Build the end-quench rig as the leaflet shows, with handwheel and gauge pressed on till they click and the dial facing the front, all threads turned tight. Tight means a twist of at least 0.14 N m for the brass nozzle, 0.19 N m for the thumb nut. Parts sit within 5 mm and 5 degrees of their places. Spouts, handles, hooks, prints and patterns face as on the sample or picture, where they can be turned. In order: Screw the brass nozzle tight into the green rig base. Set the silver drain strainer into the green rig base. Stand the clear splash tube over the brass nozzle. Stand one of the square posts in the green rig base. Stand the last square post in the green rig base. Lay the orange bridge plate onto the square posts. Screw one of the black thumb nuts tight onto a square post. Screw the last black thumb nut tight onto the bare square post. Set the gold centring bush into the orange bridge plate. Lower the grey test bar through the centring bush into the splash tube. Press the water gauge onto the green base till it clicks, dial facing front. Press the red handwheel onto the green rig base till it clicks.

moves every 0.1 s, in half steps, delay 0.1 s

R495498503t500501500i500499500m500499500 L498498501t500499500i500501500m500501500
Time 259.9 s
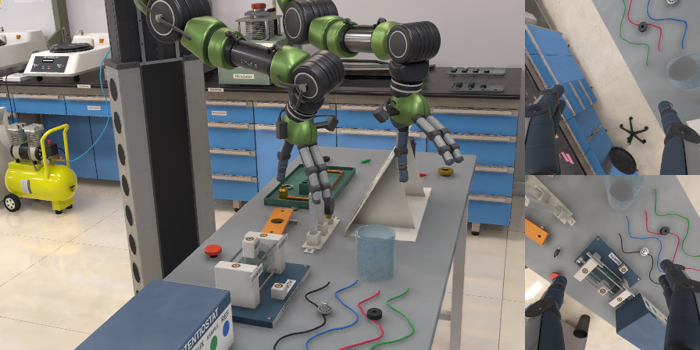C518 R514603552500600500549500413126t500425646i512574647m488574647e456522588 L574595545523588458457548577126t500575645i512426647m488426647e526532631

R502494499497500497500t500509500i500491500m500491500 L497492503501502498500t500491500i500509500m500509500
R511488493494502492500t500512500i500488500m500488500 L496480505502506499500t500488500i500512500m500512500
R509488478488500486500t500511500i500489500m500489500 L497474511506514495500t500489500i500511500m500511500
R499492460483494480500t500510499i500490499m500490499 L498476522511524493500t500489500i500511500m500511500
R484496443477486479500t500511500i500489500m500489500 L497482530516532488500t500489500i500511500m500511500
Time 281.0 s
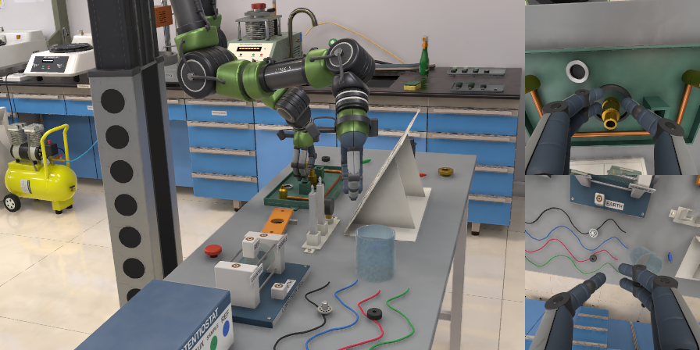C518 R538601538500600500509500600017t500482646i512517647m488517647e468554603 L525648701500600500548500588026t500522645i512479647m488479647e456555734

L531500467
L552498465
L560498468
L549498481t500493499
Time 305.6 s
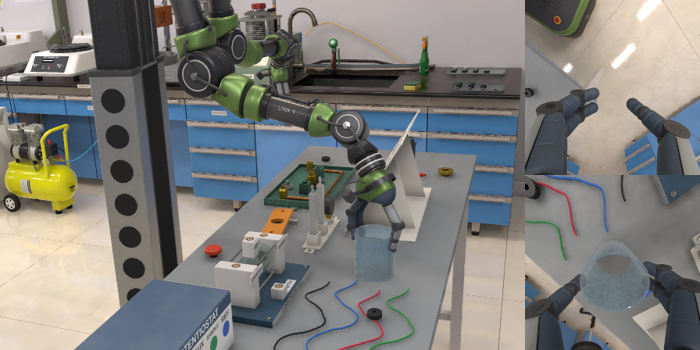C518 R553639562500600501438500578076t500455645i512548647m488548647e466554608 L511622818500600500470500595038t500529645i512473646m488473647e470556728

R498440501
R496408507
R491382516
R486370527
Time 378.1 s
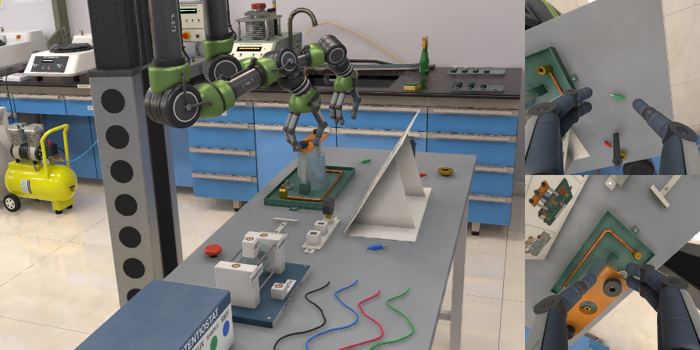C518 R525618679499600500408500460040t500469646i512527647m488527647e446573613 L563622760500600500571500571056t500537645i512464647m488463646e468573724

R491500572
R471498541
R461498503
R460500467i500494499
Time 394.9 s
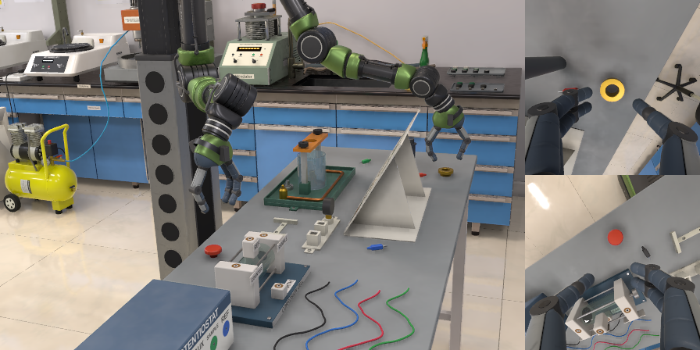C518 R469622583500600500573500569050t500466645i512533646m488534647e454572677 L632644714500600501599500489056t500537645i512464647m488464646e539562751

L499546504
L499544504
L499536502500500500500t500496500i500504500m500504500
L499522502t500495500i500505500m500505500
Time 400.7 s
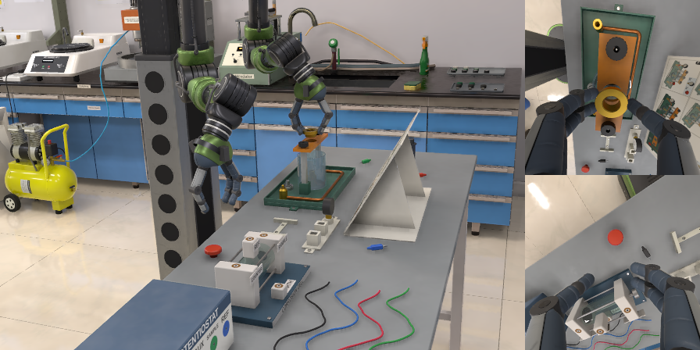C518 R469622583500600500573500569050t500466645i512533646m488534647e454572676 L530614698500600500593500464038t500528645i512473647m488472647e495571788

L500522506
L501520504
L499516502
L500516500
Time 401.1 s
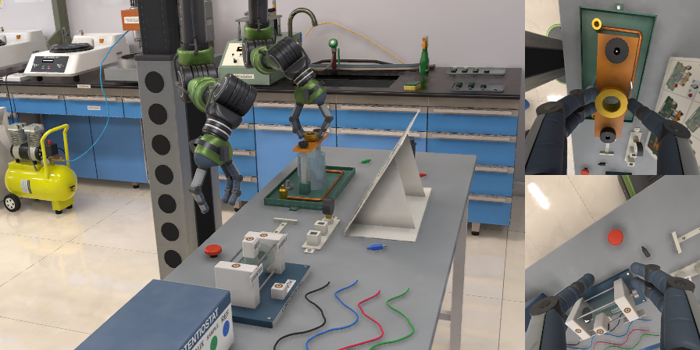C518 R469622583500600500573500569050t500466645i512533646m488534647e454572676 L530617699500600500593500464038t500528645i512473647m488472647e494570789

hold
hold
hold
Lt500495499i500506498m500506498
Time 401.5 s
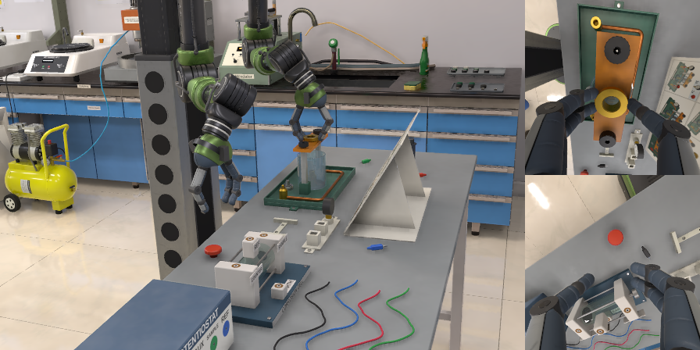C518 R469622583500600500573500569050t500466645i512533646m488534647e454572676 L530619699500600500593500464038t500528645i512473647m488472647e494570789

L499502502t500498500i500502500m500502500
Lt500501500i500499500m500499500
L499498502t500502500i500497501m500497501
L503484503t500503500i500496500m500496500
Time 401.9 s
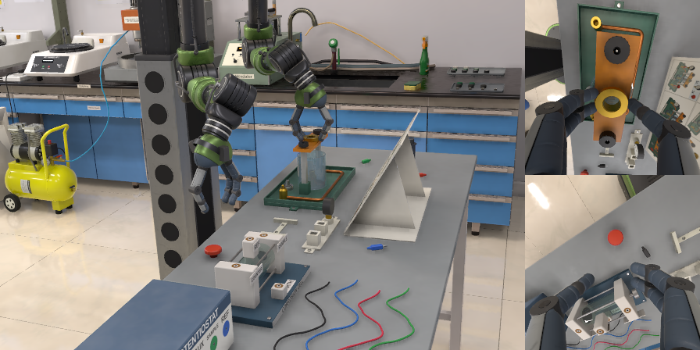C518 R469622583500600500573500569050t500466645i512533646m488534647e454572676 L530619699500600500593500464040t500529645i512472646m488472647e494570789

L511468505t500504500i500495500m500495500
L539456516500496500500t500506500i500493500m500493500
L569456527500494500500t500506500m500495500
L597468537500490500500
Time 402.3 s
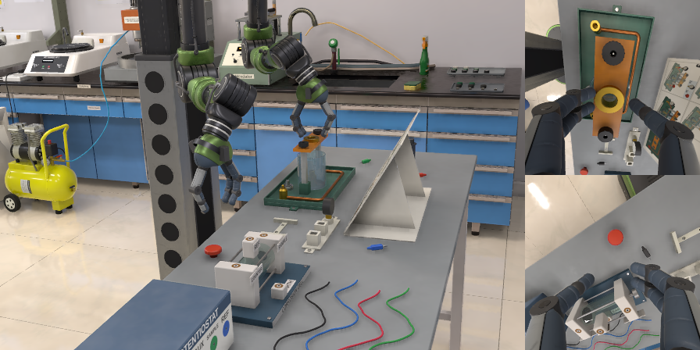C518 R469622583500600500573500569050t500466645i512533646m488534647e454572676 L532615700500600500593500464049t500533645i512467647m488467647e494570789

L615482543501490498500t500496500i500505500m500505500
L622496545501488498500t500488500i500512500m500512500
L624504545501488498500i500512500m500512500
L622508545501488498500t500489501i500512500m500512500
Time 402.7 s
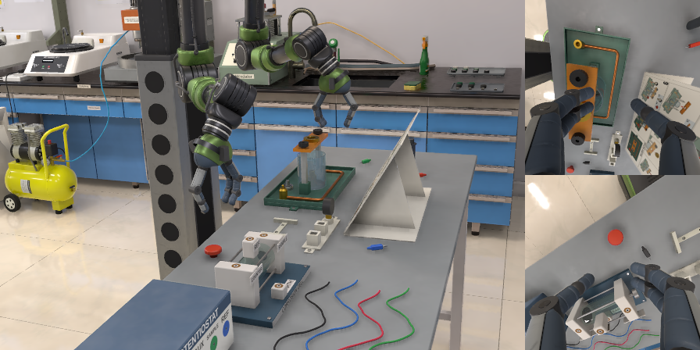C518 R469622583500600500573500569050t500466645i512533646m488534647e454572676 L550611706499600500595501469047t500532645i512468647m488468647e490571784

L622510545501488498500t500497499i500503499m500503499
L622512547501488498500t500498500i500503500m500503500
L624512547501488498500t500497499i500502499m500502499
L624514547501488498500t500494499i500505499m500505499
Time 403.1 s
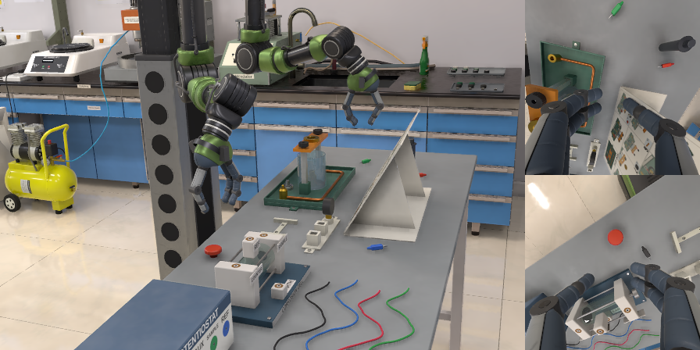C518 R469622583500600500573500569050t500466645i512533646m488534647e454572676 L571613713499600500597501476029t500524645i512478646m488477646e492572775

L622514545501488498500t500499500i500501500m500501500
L620514544501488498500t500498500i500503500m500503500
L617514543501488498500t500500501i500500501m500500501
L603518539501490498500t500501501
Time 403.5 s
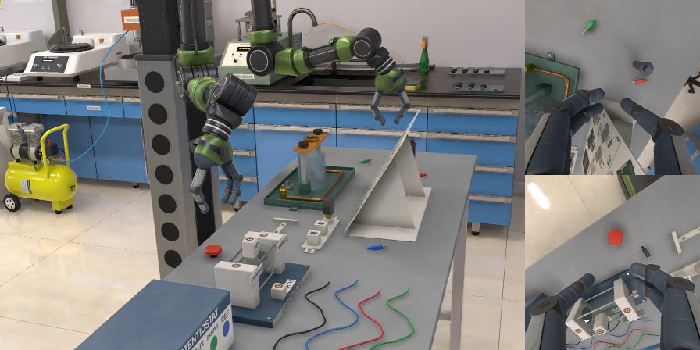C518 R469622583500600500573500569050t500466645i512533646m488534647e454572676 L592615721499600500599501483023t500520645i512480646m488480646e502573767

L582522533i500499500
L550526521501496498500
L522526511
L505518504
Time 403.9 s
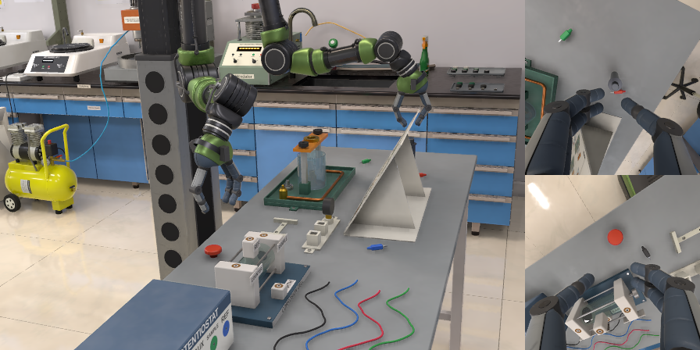C518 R469622583500600500573500569050t500466645i512533646m488534647e454572677 L608619726499600500599501488023t500521646i512480646m488480647e512572763

L499510502
hold
hold
hold
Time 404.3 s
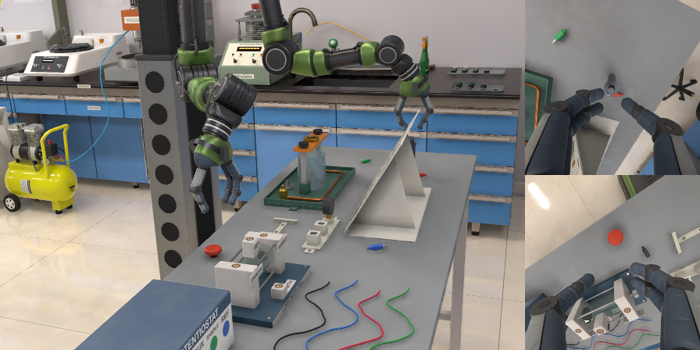C518 R469622583500600500573500569050t500466645i512533646m488534647e454572677 L609622726500600500599500488024t500521646i512480646m488480647e512571763

L498512501
L498526501
L498540501
L500546500
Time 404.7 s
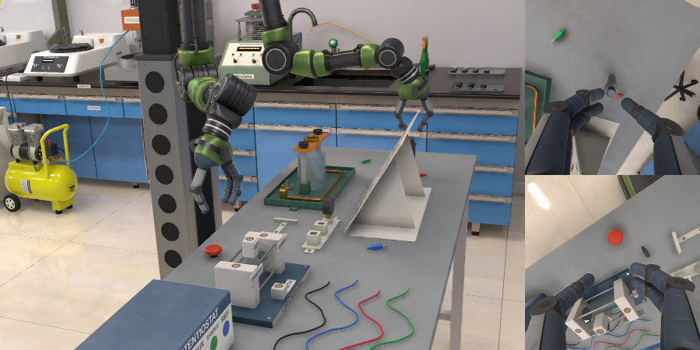C518 R469622583500600500573500569050t500466645i512533646m488534647e454572677 L609624727500600500599500488024t500521646i512480646m488480647e512571763

L499544502
L499536502t500495500i500504500m500505500
L498522501
L498512501t500494500i500504500m500506500
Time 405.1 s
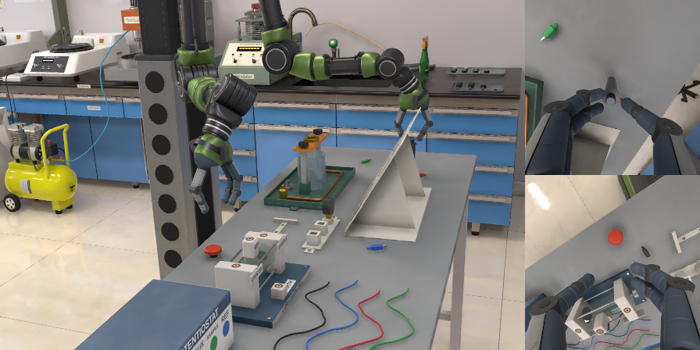C518 R469622583500600500573500569050t500466645i512533646m488534647e454572677 L609632727500600500599500488020t500519646i512481646m488482647e512571763

Lt500494500i500504500m500506500
Lt500495500i500504500m500505500
Lt500494500i500504500m500505500
Lt500499500i500504500m500505500
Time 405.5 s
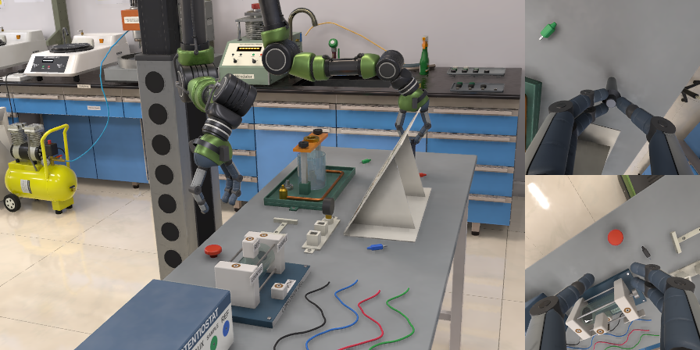C518 R469622583500600500573500569050t500466645i512533646m488534647e454572677 L609632726500600500599500488009t500513646i512486646m488488647e512571763

Li500504500m500505500
Li500505500m500501500
Li500505500
Lt500495498i500501499m500503499
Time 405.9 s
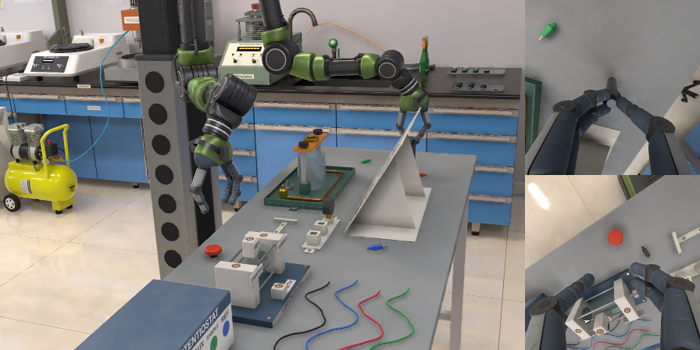C518 R469622583500600500573500569050t500466645i512533646m488534647e454572676 L609632726500600500599500488006t500514646i512489647m488491647e512571763

Lt500490496i500504498m500507498
Lt500486494i500508496m500510496
L499492502t500486494i500510496m500511496
L498474501
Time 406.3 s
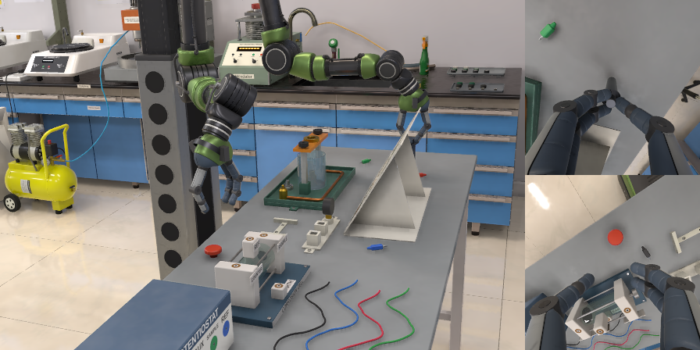C518 R469622583500600500573500569050t500466645i512533646m488534647e454572676 L609632726500600500599500488003t500512645i512490646m488492646e512571763

L487450496i500510496
L466426488499504498500
L437414479498506499500m500510495
L415414470500508500500
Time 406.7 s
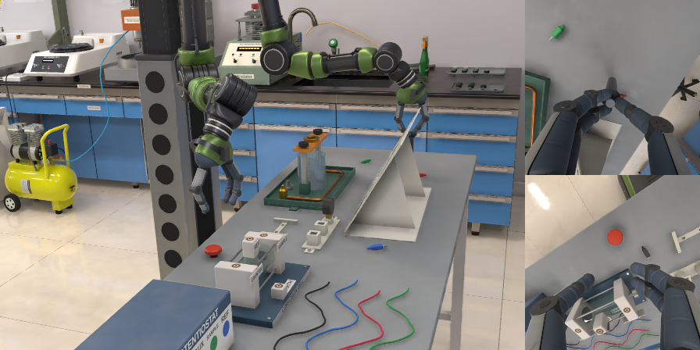C518 R470622583500600500573500569050t500466645i512533646m488534647e454572677 L606625725500600500599500487002t500511645i512490646m488493647e511572764

L400422464500510500500
L392430462500510500500
L389438460499512502500
L386442462499512502500
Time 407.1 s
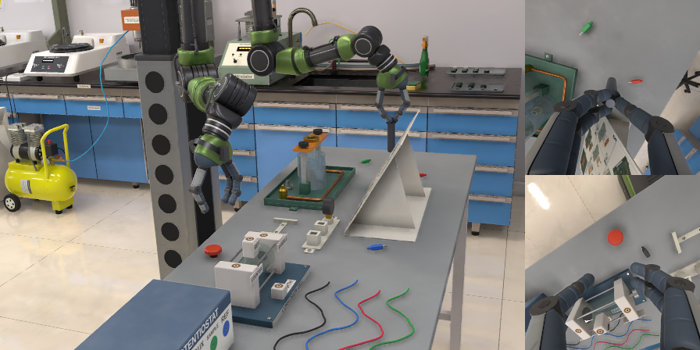C518 R469622583500600500573500569050t500466645i512533646m488534647e454572677 L589612719501600500598499482002t500511645i512490646m488493646e501573768

L384444461499512502500
L383446459499512502500
L385446459499512502500
L385448459499512502500
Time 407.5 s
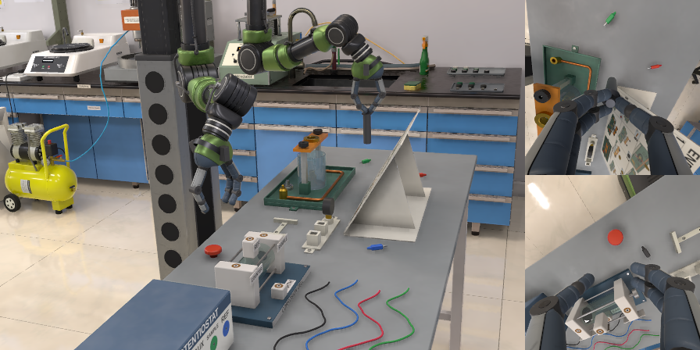C518 R469622583500600500573500569050t500466645i512533646m488534647e454572676 L570603713501600500597499475002t500511645i512490646m488493646e494572774

L385448459499510502500
L383448459500510500500
L383448459500510500500
L385450459499510502500
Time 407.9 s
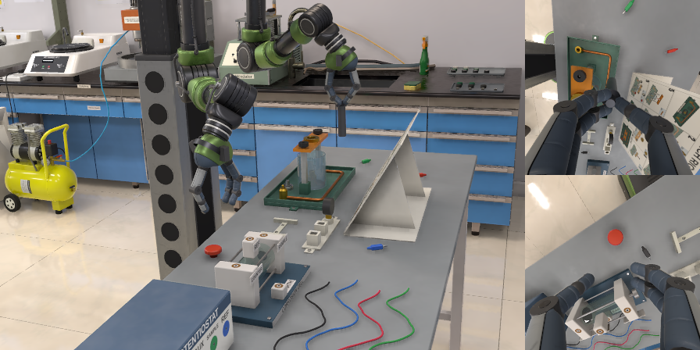C518 R469622583500600500573500569050t500466645i512533646m488534647e454572676 L551594706501600500595499469002t500511645i512490646m488493646e492572779

L392458462499508502500i500511495m500509496
L404468465499508502500
L428486474
L458506485
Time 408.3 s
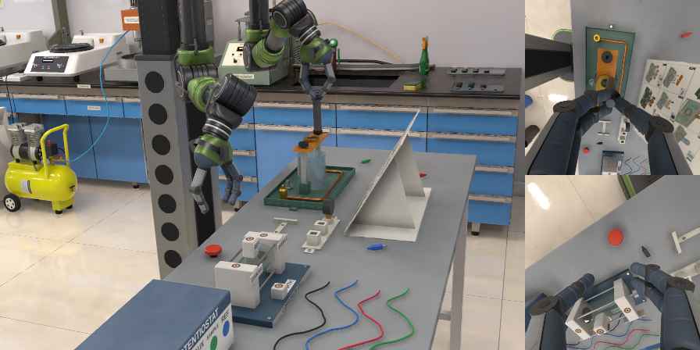C518 R469622583500600500573500569050t500466645i512533646m488534647e454572676 L533588699501600500593499464002t500511645i512490646m488493646e496572780

L482516497
hold
hold
hold
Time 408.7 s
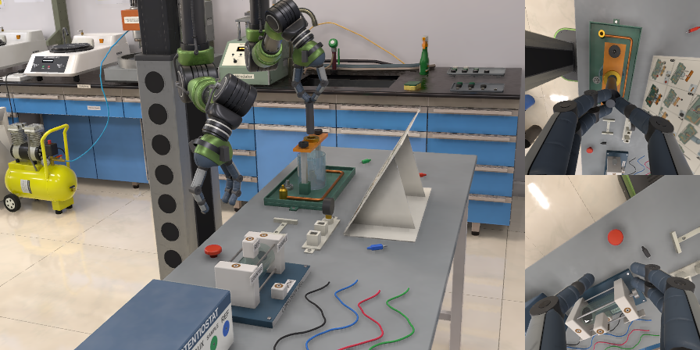C518 R469622583500600500573500569050t500466645i512533646m488534647e454572676 L530590698501600500593499464002t500511645i512490646m488493646e496572781

hold
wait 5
L500502500
L500508500
L500512500
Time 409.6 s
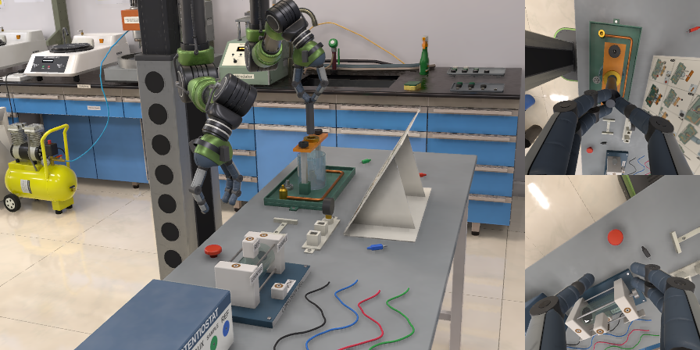C518 R469622583500600500573500569050t500466645i512533646m488534647e454572676 L530590698500600500593500464002t500511645i512490646m488493646e496572781

L499512502
hold
L499502502
L499502502
